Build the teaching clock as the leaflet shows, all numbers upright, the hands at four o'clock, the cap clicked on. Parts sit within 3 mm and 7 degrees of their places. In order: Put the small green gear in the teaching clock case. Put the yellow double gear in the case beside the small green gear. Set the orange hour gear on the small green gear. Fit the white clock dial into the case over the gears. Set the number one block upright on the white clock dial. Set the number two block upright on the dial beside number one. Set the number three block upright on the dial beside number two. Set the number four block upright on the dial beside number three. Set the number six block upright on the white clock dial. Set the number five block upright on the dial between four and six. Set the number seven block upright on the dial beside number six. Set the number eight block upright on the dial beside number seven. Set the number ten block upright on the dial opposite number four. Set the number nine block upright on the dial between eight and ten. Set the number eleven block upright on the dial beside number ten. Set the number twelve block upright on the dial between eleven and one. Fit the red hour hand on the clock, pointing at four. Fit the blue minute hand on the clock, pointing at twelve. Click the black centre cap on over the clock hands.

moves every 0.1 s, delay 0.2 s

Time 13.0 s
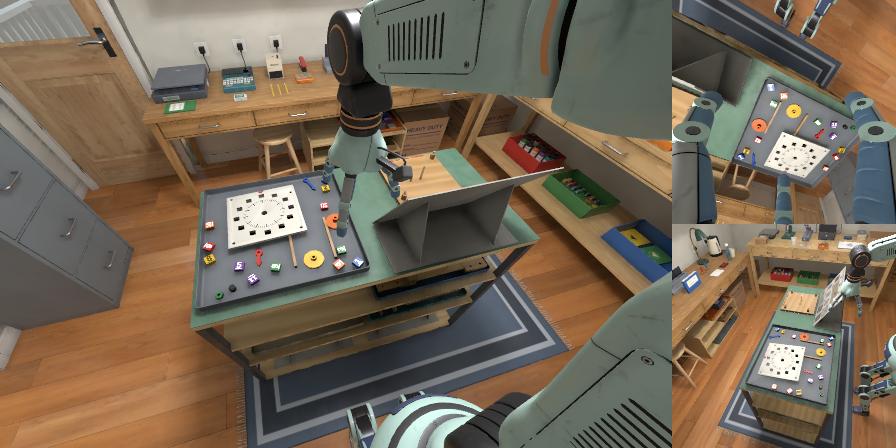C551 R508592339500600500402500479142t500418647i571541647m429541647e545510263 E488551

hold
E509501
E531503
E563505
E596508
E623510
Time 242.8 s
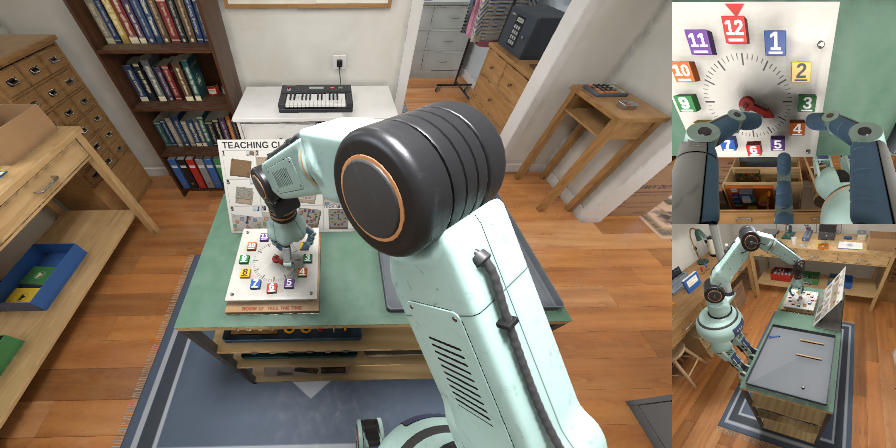C550 R470649347500600499588499452074t500455647i539522647m461523647e515536292 E500550

hold
Rt500496499
hold
R500496500t500512500i489494500m510494500
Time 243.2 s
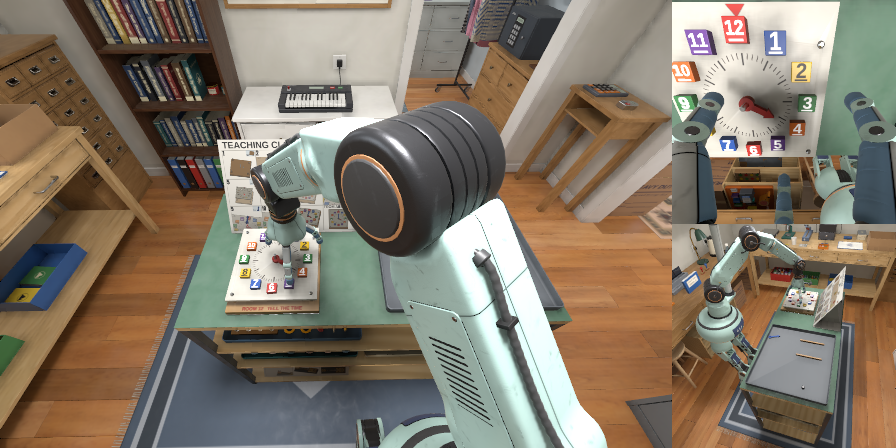C550 R470649347500600499588499452142t500419647i571541647m429541647e515536292 E500550

R500488500t500513500i489494500
R505482499i490494500m509494500
R514481496t500506499i491495499m509495499
R522485493500499500500t500505500i490494500m509495500
R528492492500498500500t500505500i490494500m510495500
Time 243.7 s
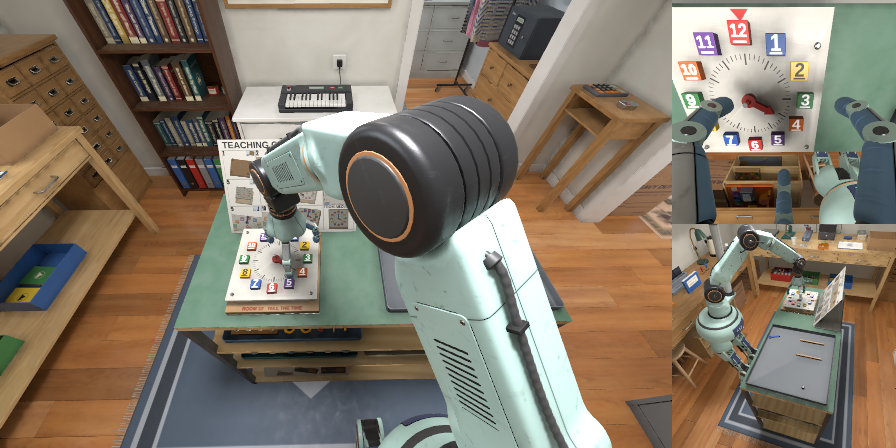C550 R471644347500600499588500452123t500431647i560535647m439535647e517534290 E500550

R531498491500498500500t500506500i489494500m510494500
R532500491t500507500i490494500m510494500
R533501491499498500500t500508500i490494500m510494500
R532500491t500508500i490494500m510494500
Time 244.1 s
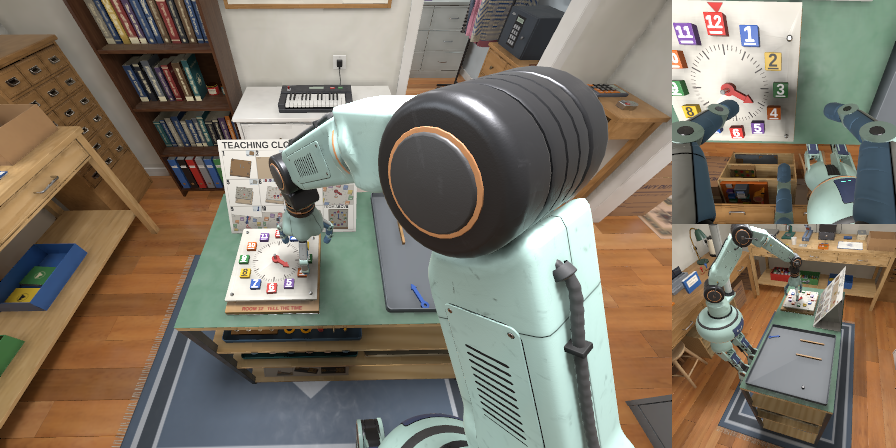C550 R482640344499600499589500454102t500437647i549528647m450529647e524528286 E500550

R532500491500498499500t500509500i490494500m510494500
R533500491500498499500t500509500i490494500m510494500
R532500490500498499500t500509500i490494500m511494500
R532500491500498499500t500511500i489494500m511494500
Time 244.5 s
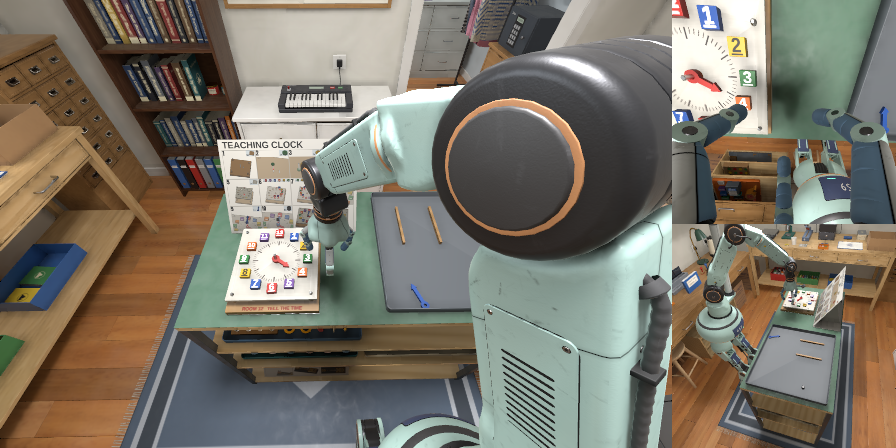C550 R496640340499600499590500456077t500447647i537521647m462522647e531523282 E500550

R533500491500498500500t500512500i490494500m511494500
R532500491500498500500t500512500i495497500m505497500
R532500491t500513500i496498500m505497500
R532500491500499499500t500510500i499500500m501499500
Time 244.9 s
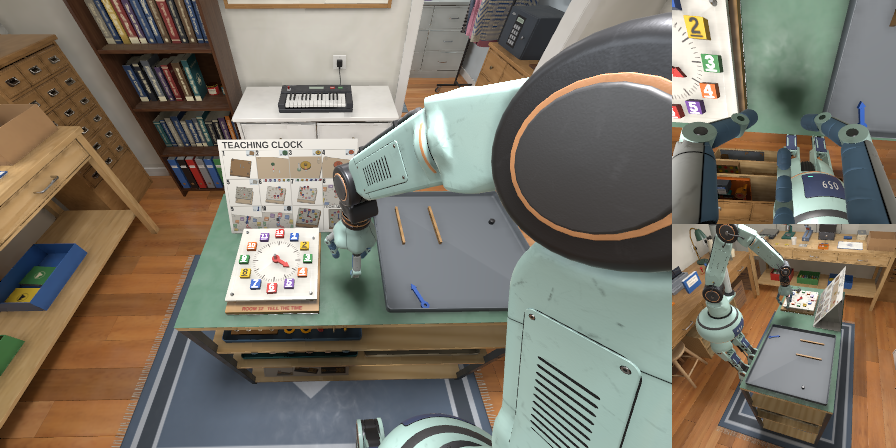C550 R511640336499600499591500459050t500460647i525514647m474515647e538519277 E500550

R532500491500498499500t500503499i493496498m507496498
R531500491500498499500t500505500i499499500m501499500
R532500490500498499500t500504498i496497498m505497498
R532500491500498500500t500504500i502501501m499501501
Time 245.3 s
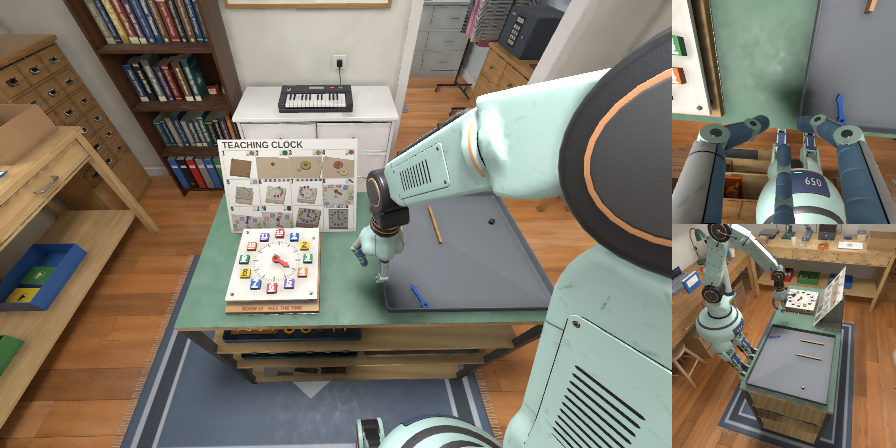C550 R525640332500600500592500461035t500472647i521512646m479512647e544516273 E500550

R532500491500498500500
R533500491500498499500t500500501
R532503491
R531506491500498499500m499500500
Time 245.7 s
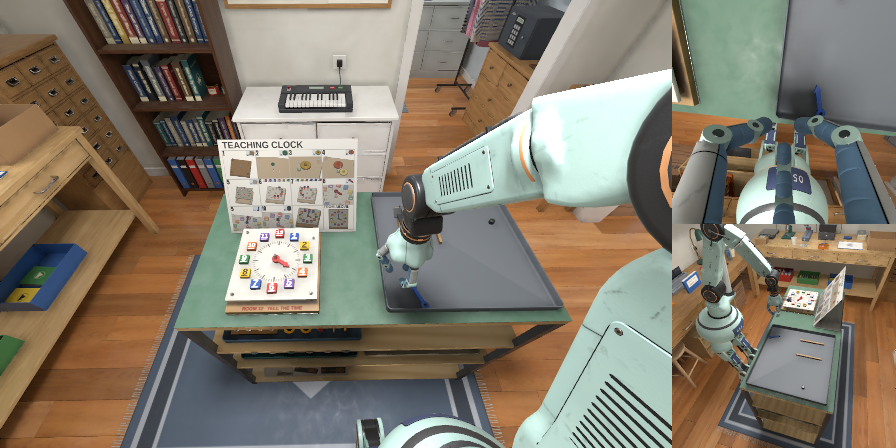C550 R539640328499600500593501464030t500476646i520511646m481511647e549514269 E500550

R529512492
R525518493500499500500
R520524495500499500500
R514529496
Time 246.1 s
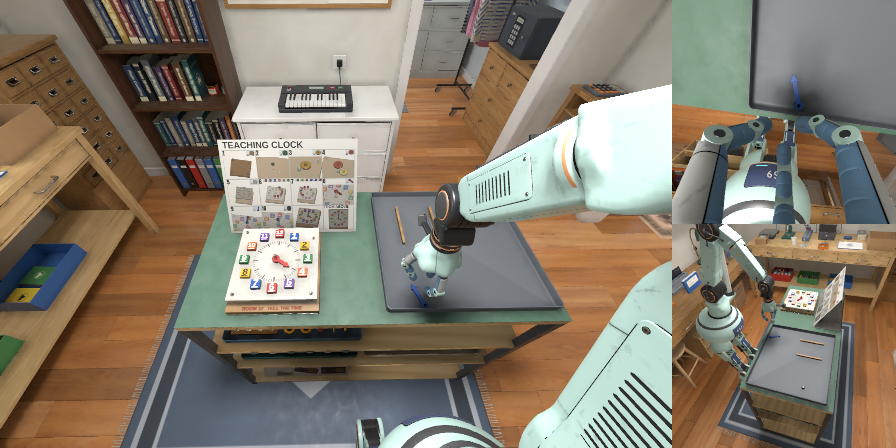C550 R553643324500600500594500467032t500476647i521512647m480512647e552513268 E500550

R508531498500499499500
R504532499
R501528500
R500521500
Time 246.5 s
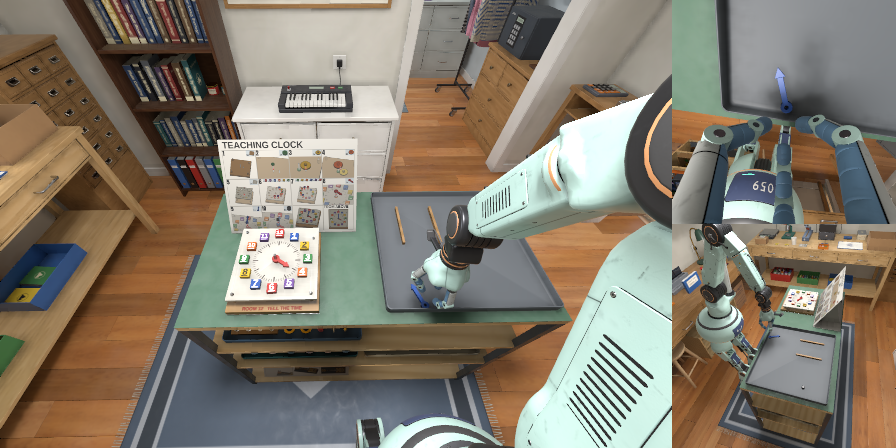C550 R559655322500600500595500468032t500476647i521512647m479512647e555518278 E500550

R499512499
hold
R500500500
hold
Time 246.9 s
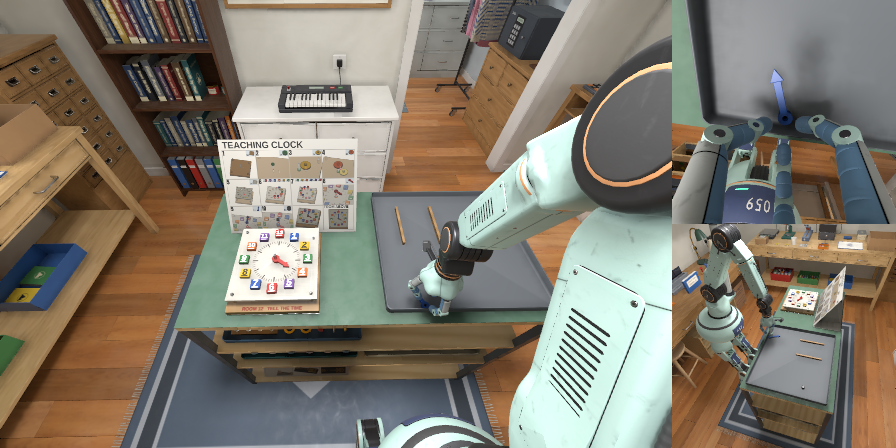C550 R560664322500600500595500468032t500476647i521512647m479512647e556522286 E500550

hold
hold
R508501498
R517501496
R527503493
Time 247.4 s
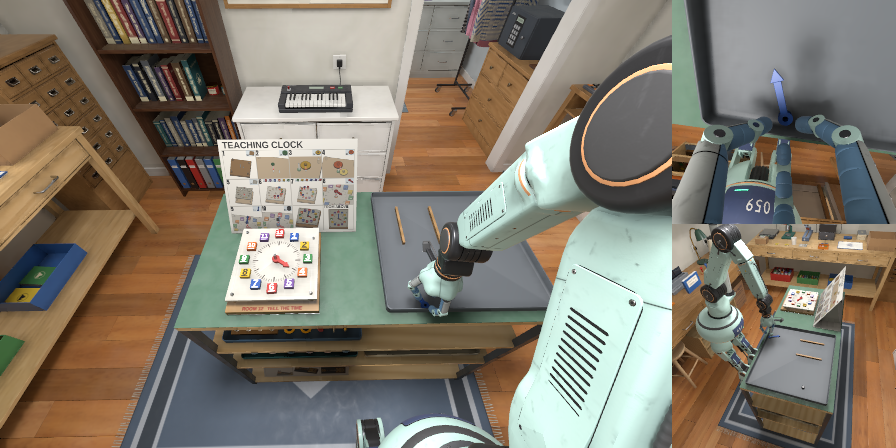C550 R560664322500600500595500468032t500476647i521512647m479512647e556522286 E500550

R531506492
R522514495
R507520498
R496517499
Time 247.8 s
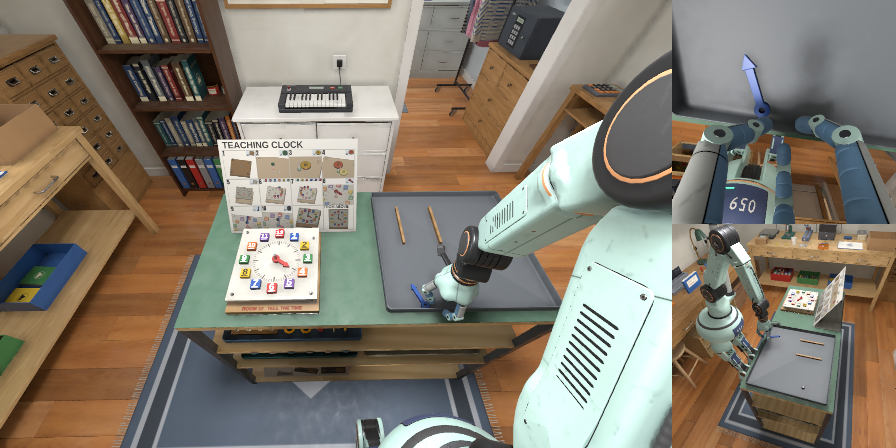C550 R570666320500600500595500468032t500476647i521512647m479512647e561523286 E500550

R490509497
R486503497
R483501499
R482500499
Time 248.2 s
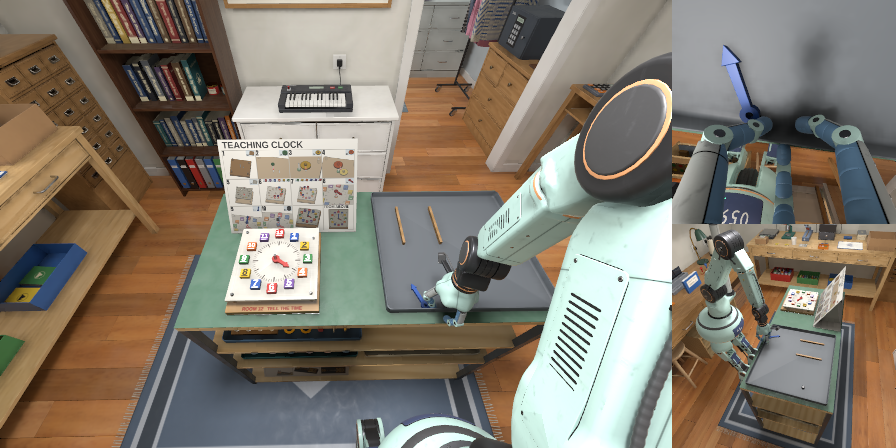C550 R570673319500600500595500468032t500476647i521512647m479512647e562527291 E500550

R483498500
R488490502
R493482505
R491481511
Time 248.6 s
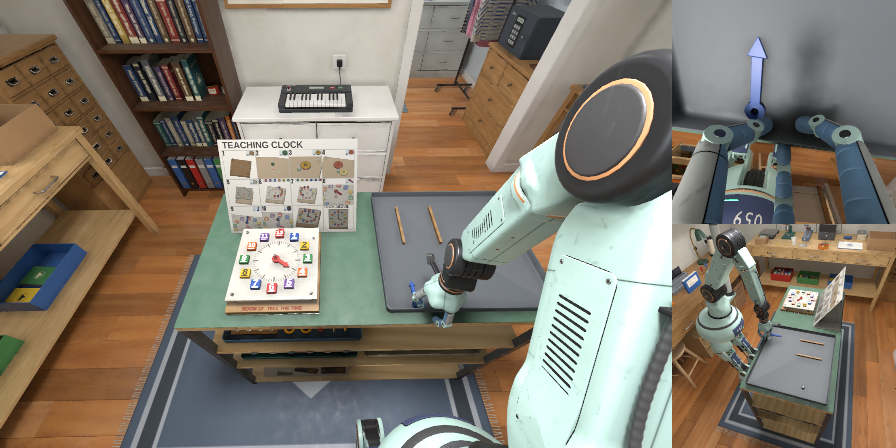C550 R564673318500600500595500468032t500476647i521512647m479512647e558527292 E500550

R487485515
R486492515
R490497511
R495499506
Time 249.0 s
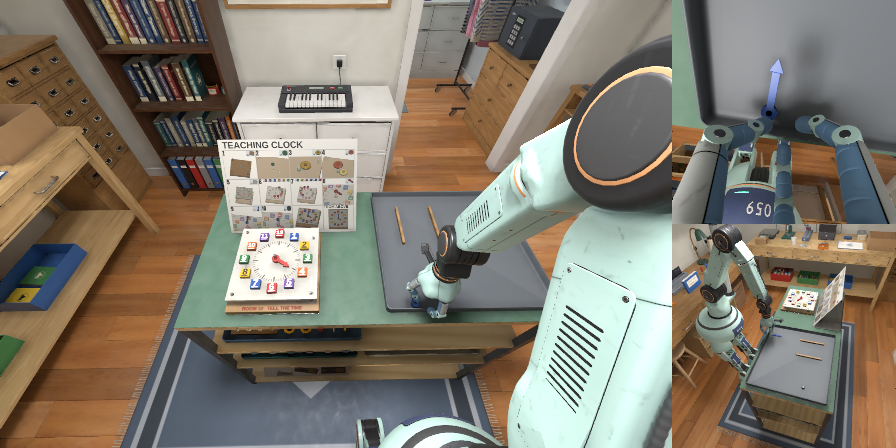C550 R558665323500600500595500468032t500476647i521512647m479512647e555523287 E500550

hold
hold
R506501495
R513502490
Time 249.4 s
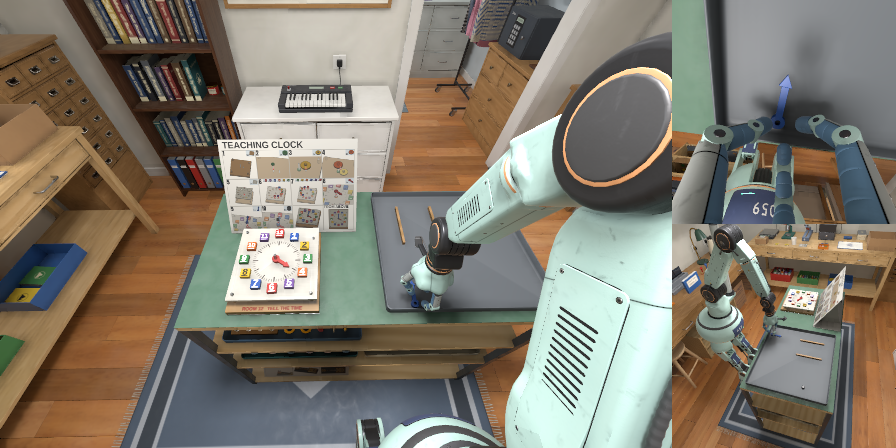C550 R556664326500600500595500468032t500476647i521512647m479512647e554523287 E500550

R520505485
R523509484
R515516490
R504521496
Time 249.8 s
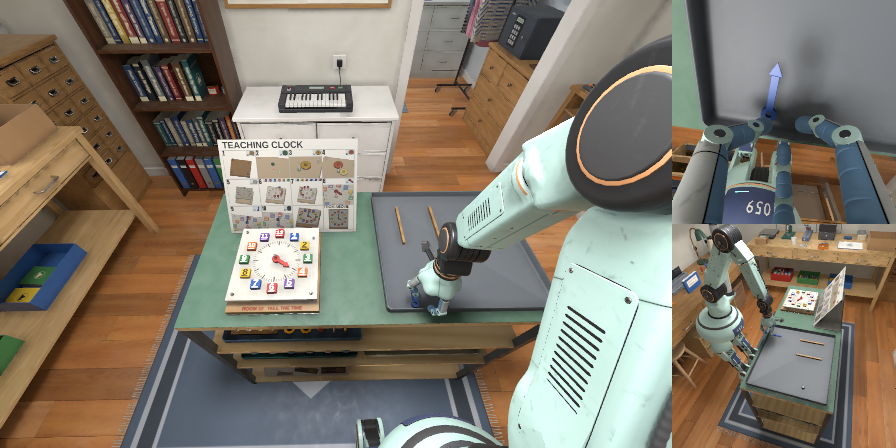C550 R559665323500600500595500468032t500476647i521512647m479512647e556523287 E500550

R494515498
R488506497
R485501497
R485499499
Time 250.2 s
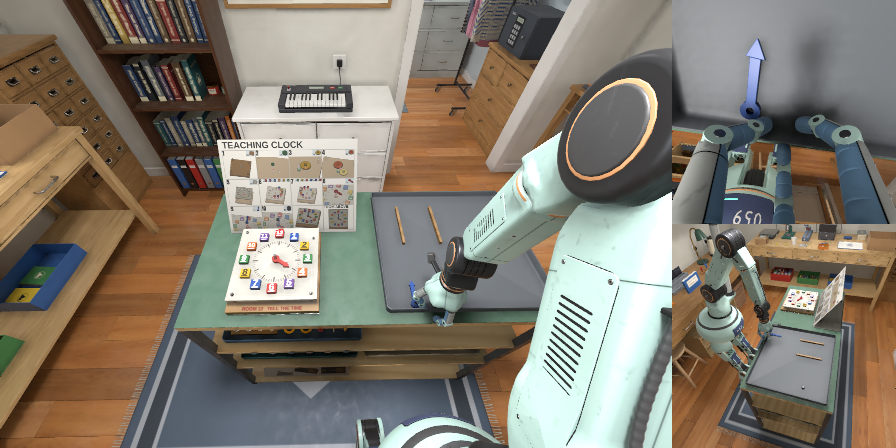C550 R563672319500600500595500468032t500476647i521512647m479512647e558527291 E500550

R489490502
R494482505
R491481511
R486485516
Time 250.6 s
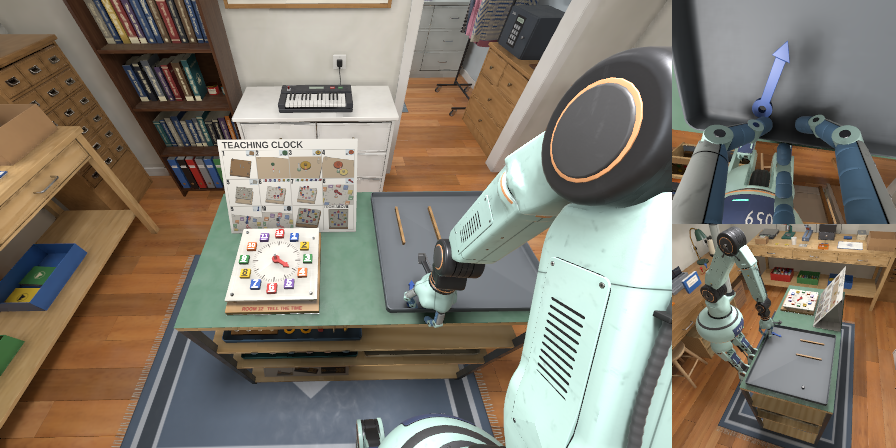C550 R558671318500600500595500468032t500476647i521512647m479512647e555526290 E500550

R486491515
R490497511
R495499505
hold
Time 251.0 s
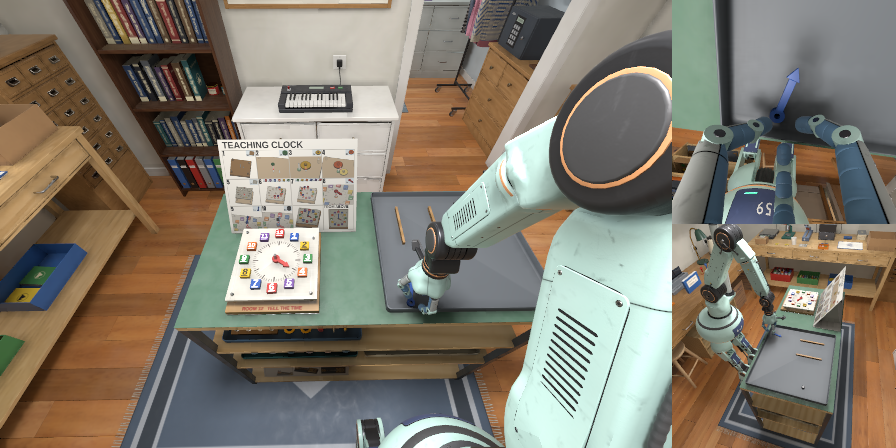C550 R553665324500600500595500468032t500476647i521512647m479512647e552523287 E500550

R500500500
hold
hold
hold
R500496500500497500500t500493500i506504500m494504500
